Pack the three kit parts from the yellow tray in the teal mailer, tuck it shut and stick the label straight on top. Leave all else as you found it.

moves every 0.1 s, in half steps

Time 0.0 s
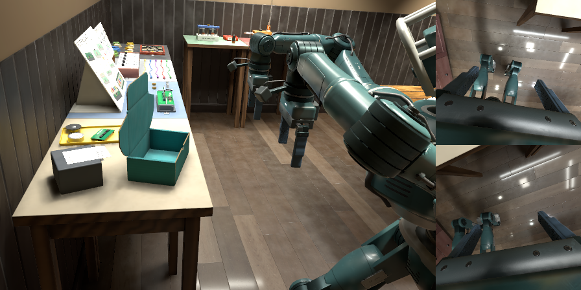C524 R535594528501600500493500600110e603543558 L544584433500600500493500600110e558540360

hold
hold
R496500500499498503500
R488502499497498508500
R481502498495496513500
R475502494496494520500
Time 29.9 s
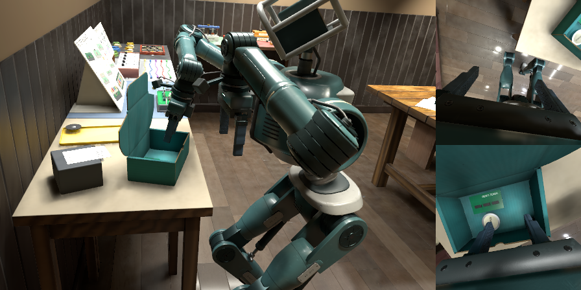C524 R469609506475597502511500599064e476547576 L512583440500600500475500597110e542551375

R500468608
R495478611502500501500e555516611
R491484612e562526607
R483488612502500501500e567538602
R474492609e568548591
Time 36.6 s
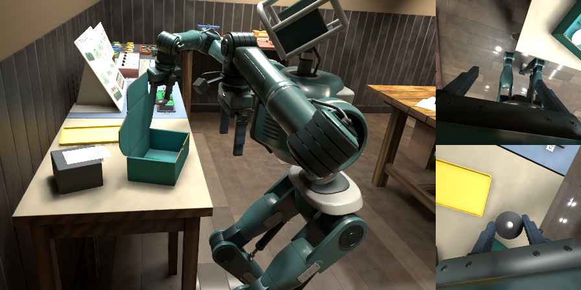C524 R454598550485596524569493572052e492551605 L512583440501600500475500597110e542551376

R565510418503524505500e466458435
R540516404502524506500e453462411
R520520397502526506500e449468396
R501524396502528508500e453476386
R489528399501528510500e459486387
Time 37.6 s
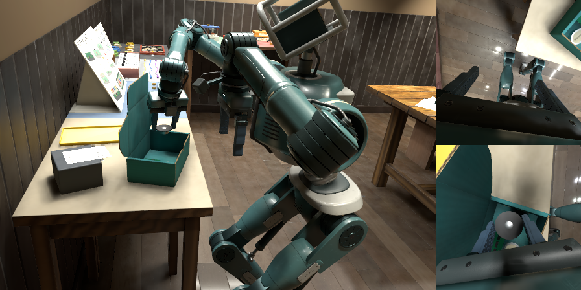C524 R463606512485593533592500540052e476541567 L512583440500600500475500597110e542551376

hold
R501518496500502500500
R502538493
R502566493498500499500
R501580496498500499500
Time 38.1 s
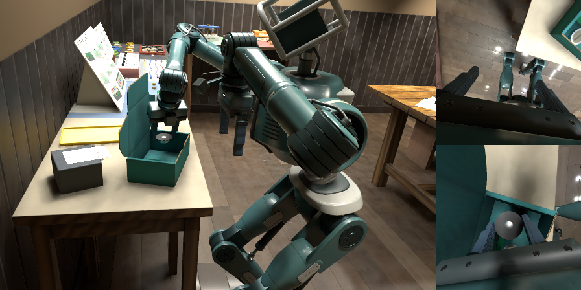C524 R463616511486593533592500540052e474545566 L512583440500600500475500597110e542551376

R499578498
R499560498
R500536500
R500520500500500500510
R500508500
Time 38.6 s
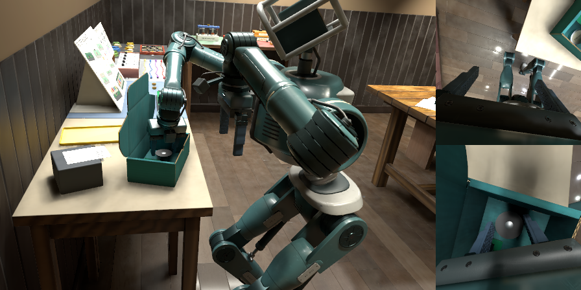C524 R463628510486593533592500539061e471552564 L512583440500600500475500597110e542551376

hold
hold
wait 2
R500484500
R502464499498500501463e510476506
R508438492488502501500
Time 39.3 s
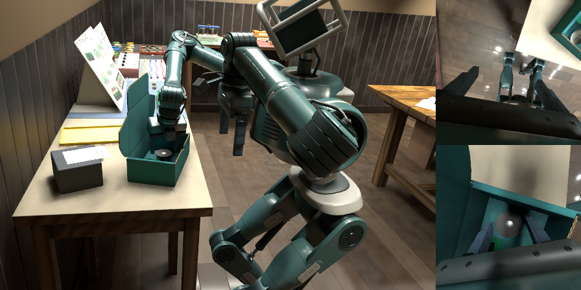C524 R463624510486594533592500540060e472550564 L512583440501600500475500597110e542551376

R516422490479504499500
R524422498472506495500
R528432513469506492500
R528446526466508490500
R526454534468510488500
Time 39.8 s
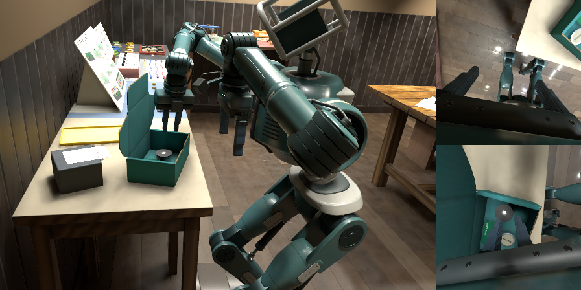C524 R469607512491599509594505534025e478546581 L512583440500600500475500597110e542551376

R524460541469510486500
R520464544471508485500
R517472539476508488500
R514480529485506490500
R508490514492502494500
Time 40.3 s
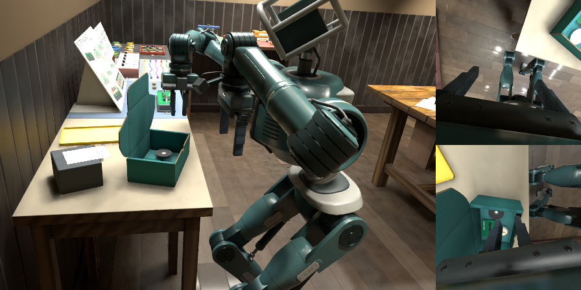C524 R474598521502599486597502526025e488552602 L512583440500600500475500597110e542551376

hold
R500500500
hold
B499501499
B497504493
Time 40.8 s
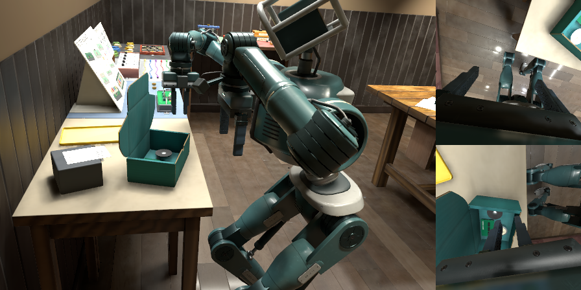C524 R475598522503599485597501526025e489553603 L512583440501600500475500597110e542551375

B492510483
B485518470
B480526458
B476531449
B474535443
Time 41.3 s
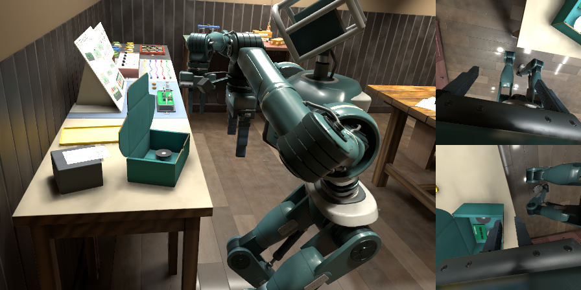C524 R490598525501599485599501512025e511553604 L515583439501600500489500599110e538551371

B472536441
B473536442
B475533446
B478529452
B482523462
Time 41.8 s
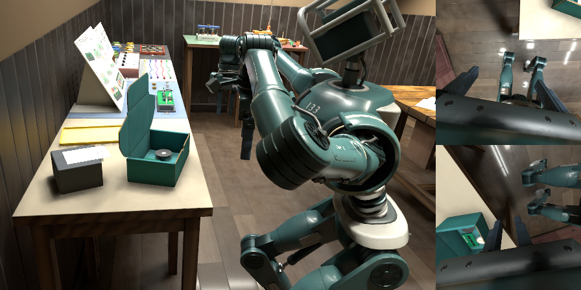C524 R512598526498599485600501493025e549553598 L521583436500600500508500600110e529551366

B488515474
B494507487
hold
hold
hold
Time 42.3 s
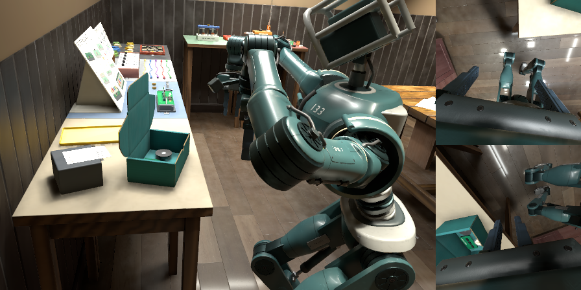C524 R516598526497599485599501490025e558553596 L521583436500600500511500599110e527551365

hold
hold
R481494504 L488502501502494496460
R458486506497500500500 L477504502505486494460
R429476512496502501500 L461506504509476489460
R410468516494502502500 L452506505512468486460
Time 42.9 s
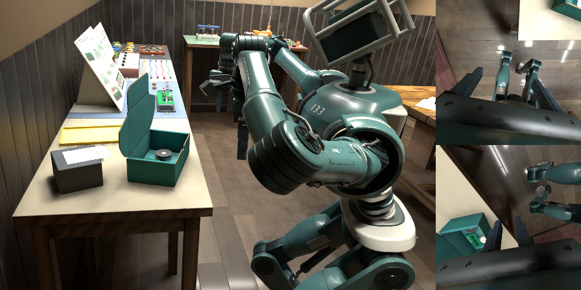C524 R508595527497599483599501489025e555552595 L517584436505600504502496600091e526552364

R400462516494502502500 L448506506514466485460
R397462515494502502500e457484465 L446508507514466485460
R397462515e455482459 L446508507514466485460
R397464515497502502500e450484452 L446508504513466483461
R397468511496502501500e444492444 L446506504513466483500
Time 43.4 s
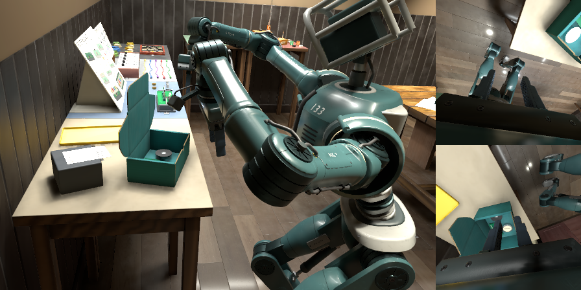C524 R482585531496598479599501487025e544549585 L503586437516597519471487595046e525557364

R394472511494502502500e441494436 L446506507512466486500
R394478508e440496425 L447506509512466486500
R399484507496502501500e436496413 L449506508512468486500
R415494502 L446506507514468485500
R436502500 L443506510514466485500
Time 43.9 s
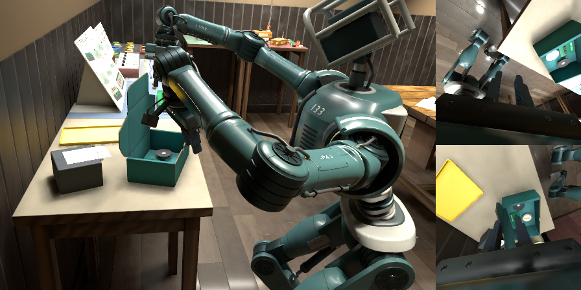C524 R456580534496597475599500486025e528548565 L489587439521591535442483580025e522560365

R464504499500500503500 L441504511514466485500
L441504511514466485500e490506510
L441504514514466485500e486502515
R500500500 L437504516514466485500
L433504517514466485500
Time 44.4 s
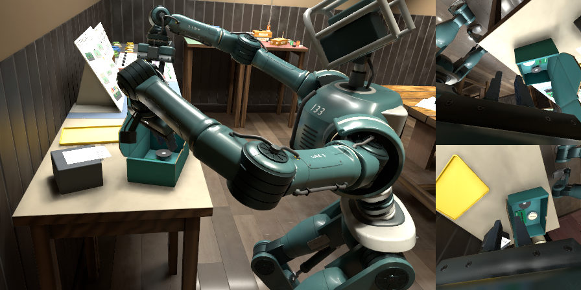C524 R452581533495597475599502486025e526549560 L474589442520583552419485556025e519562369

L431502518514466485500
L428502520514466485500
L425502523514466485500
L420502526514466482500
L418502530514468485500
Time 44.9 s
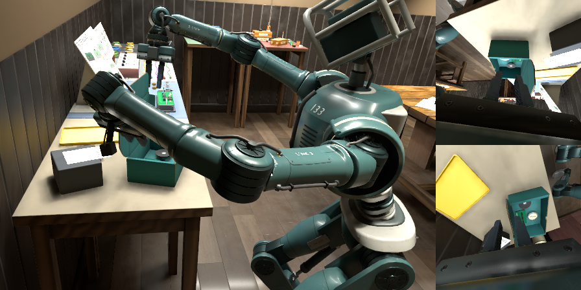C524 R452581533495597475599502486025e526549560 L454589447513573567404493527025e512565378

L428504530511474487500
L444504526509480491500
L467504516505488494500
hold
hold
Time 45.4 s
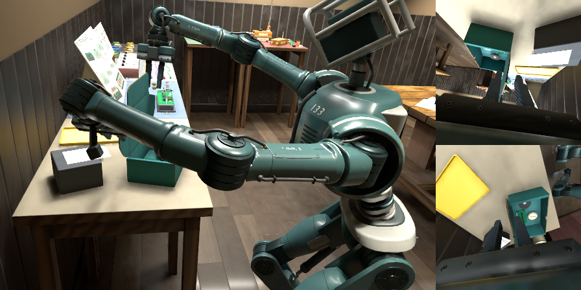C524 R452581533495597475599502486025e526549560 L442590453509568573401500512025e507567388

hold
R500512497499502498500 L504510505500500503500
R501526494 L507520510500498503500
R501542492 L507530520
R500548490 L504532526e500506500
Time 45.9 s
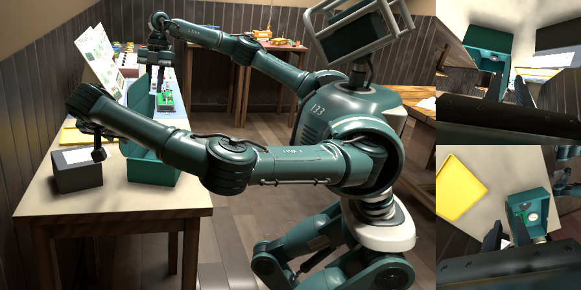C524 R452586532495597474599501485025e526551562 L443594454507568573401498511025e507568386

R499542491 L503530528
R497528492 L503518520
R499514496 L503510510
hold
hold
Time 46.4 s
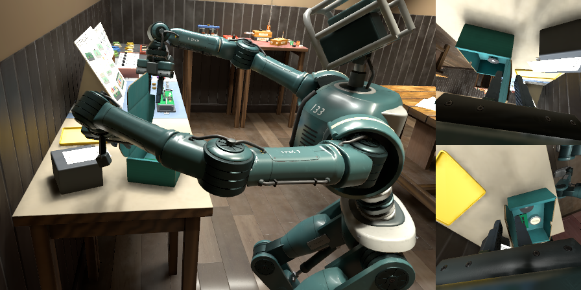C524 R452592531495597474599501485025e526554564 L444598459507568573401498511025e507569387

R500498500500500500475 L499498498501500502475
hold
L500500500500500500500
R500500500
hold
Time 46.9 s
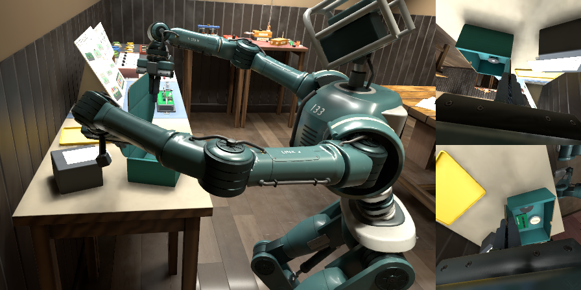C524 R452592531495597474599501485002e526554564 L444598459507568573401498511003e507569386

hold
hold
hold
R503500500500508500500 L503500500498494501500
R506500498500516500500 L506500501498484501500
R510500497499526498500 L510500500501474502500
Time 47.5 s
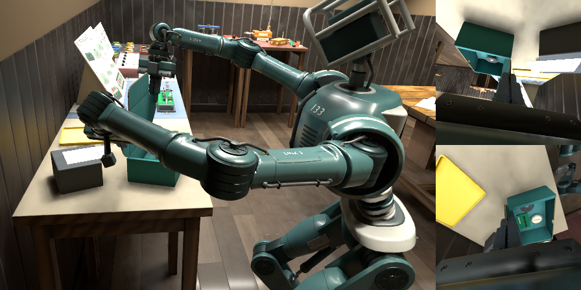C524 R452592531493596475598502478002e527554566 L445598459501568573400498503002e508569384

R512500496499534498500 L514500499500466500500
R514500495499538498500 L516500501500462500500
R512500493499538498500 L517500503500462500500
R511500492499538498500 L517500503500462500500
R511500492499540498500 L515500504498460501500
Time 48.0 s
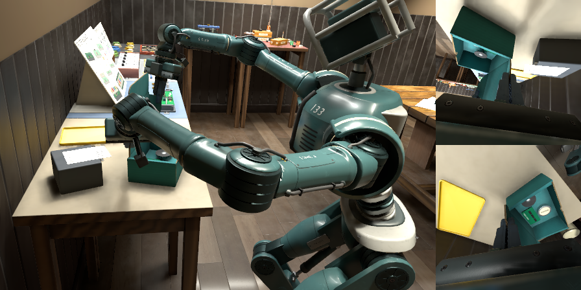C524 R455592529485596478585501447002e531552572 L449598459477568570405498470002e516566372

R511500492499540498500 L515502507498460501500
R511500492499538498500 L515502507500462500500
R509500491499538498500 L515502507500462500500
R509500491499538498500e508480501 L513502508498462501500
R509500491499538498500 L513502511499462498500
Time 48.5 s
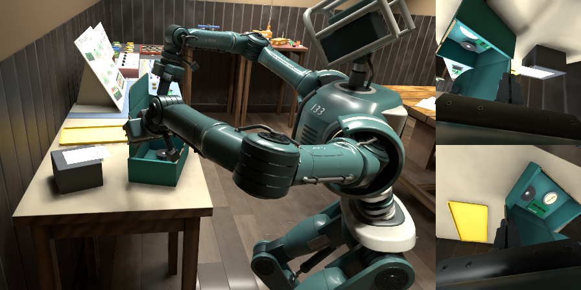C524 R458592527478596484562501422002e534549574 L453598461454567558421498439002e521558368

R509500489499540498500 L511502512499462498500
R508500487499540498500 L511502512499462498500e497458527
R506500488499538498500 L511504512499462498500
R506502488499536498500 L511504512499462498500
R507502485498538501500 L509504513498460501500
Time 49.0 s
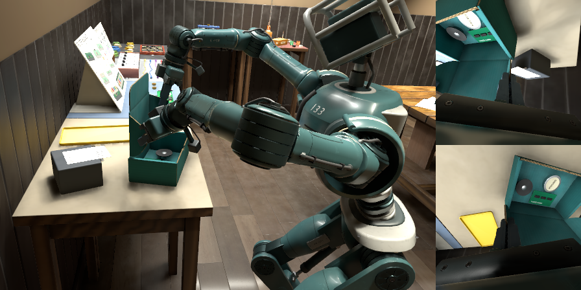C524 R459592524474596491535501406002e535545573 L455598464439567542443499418002e520548374

R508504487498538504500 L509506513500460503500
R509504486498536507500 L511508515501462504500
R509506486499536508500 L511508515502464506500
R509506486497536510500 L511510515501464509500e475488558
R512508486495534514500 L511512515504464512500e476490562
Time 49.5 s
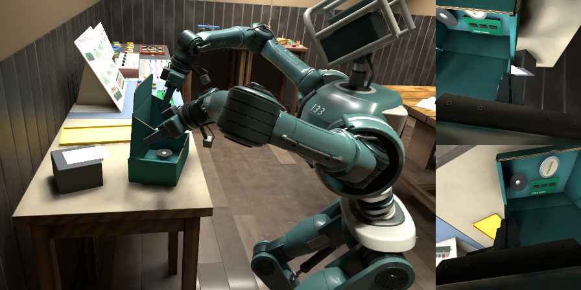C524 R462593521464593501499501400002e537541571 L458599467422560517477498403002e514545386

R513510488496532518500 L511512515506466515500
R515512487495530521500e514478499 L512516513507470520500
R515514489496526525500 L513516511508474521500
R519518491500516530500 L513520508507484527500
R521522495502506533500 L512522503506494532500
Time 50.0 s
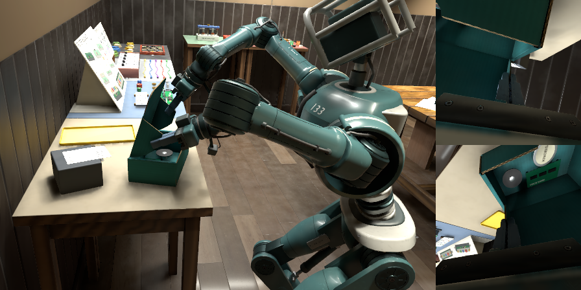C524 R466596518443582510478497402002e540536572 L461602470408539502499502400002e508547401

R520524497503502535500 L513524501506498535500
R519524496503500535500 L513524501505500534500e483532537
R513522498503500528500 L508520501504500529500e486526535
R510516497501498519500 L507516502503500520500e490520527
R505508496501498509500 L504510502503500510500e495510516
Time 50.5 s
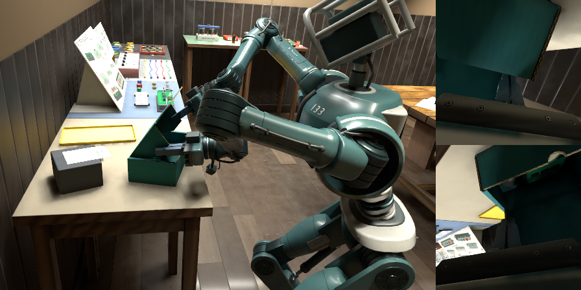C524 R470601518424564512480494402002e542537574 L463607470401515503498505400002e504554409

Le498506504
hold
hold
R499502498499500498514
hold
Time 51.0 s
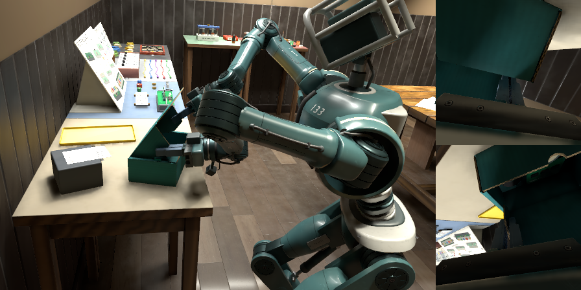C524 R470601517424564512480494402006e541537574 L464607470401514503498505400002e504555410

hold
hold
R500498500
R509490499 L500500500
R522480496500498500500e516482501 L502500499
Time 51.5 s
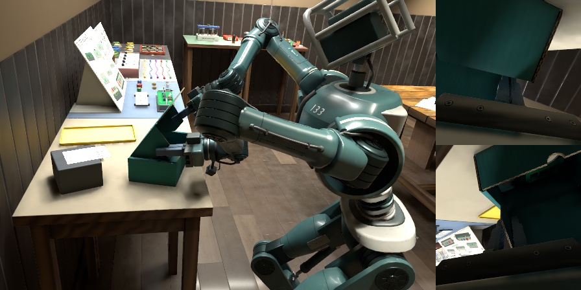C524 R471600517424564511480493402016e542537574 L464607470401514503497506400002e504555410

R535468494502494499500
R542458489503490498500
R541454485506478498500
R534452482509468496500
R525448480511464495500
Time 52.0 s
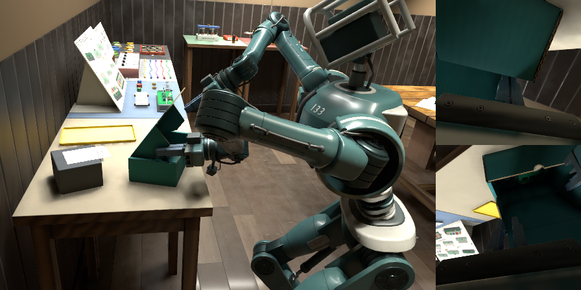C524 R481589514425566501498499400016e551532578 L464607470401514503497506400002e504555410

R520442476512462496500e540484518
R513438473512462496500e534486512
R506436474511462495532e525490507
R493438470511462495500
R483442470511462495500
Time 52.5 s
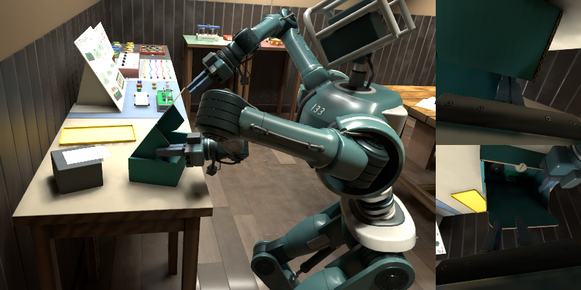C524 R482573507430570483531508405033e558529581 L464607470401514503498506400002e504555410

R473452470512462493500
R466462473512462493500
R461472474512460493500
R460480475511460495500
R460490475512462496500
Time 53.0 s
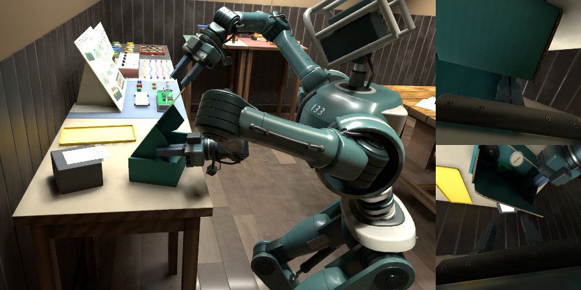C524 R473565500443576468562514422048e550531577 L464607470401514503498505400002e504555410

R462496478512462496500
R465504479512462493500
R467508479512462493500
R470512480511462495500
R474516482511462495500
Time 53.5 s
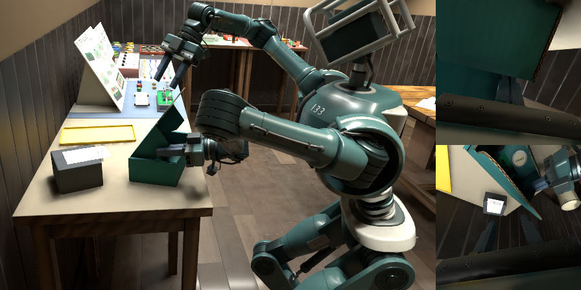C524 R464567494460583460585516449048e538537570 L464607470401514503498505400002e504555410

R480520483511462495500
R483522480511462495500
R485524483511464495500
R488522484511464495500
R492518489509470496500
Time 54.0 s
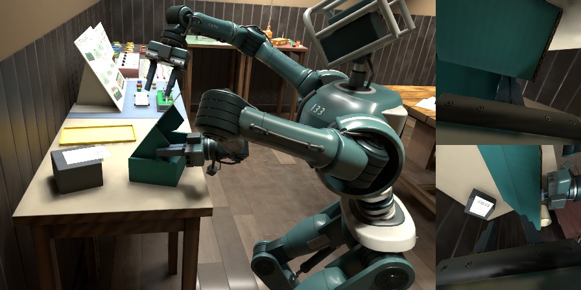C524 R461572490479588459597515481048e529542560 L464607470401514503498505400002e504555410

R496514491506478495500
R498508497503490498500
R499504498502496499500
hold
hold
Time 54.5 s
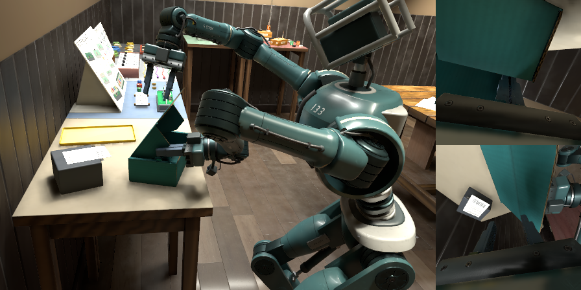C524 R460574489483590459598513489048e527544556 L464607470401514503498505400002e504555410

R510504500501502502500
R522512499e517490523
R535520497500502507500e522490536
R542526497502502513500
R540536498503500518500
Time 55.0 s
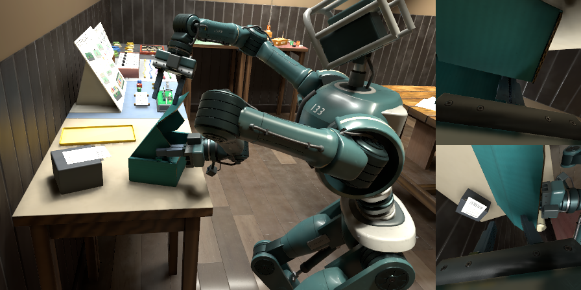C524 R467578488476589461597521487047e531542563 L464607470401513504497506400002e504555410

R533548498504500519500
R519558499503500518500
R503562500502500513500
R488558501501498494500
R478552504498498477500
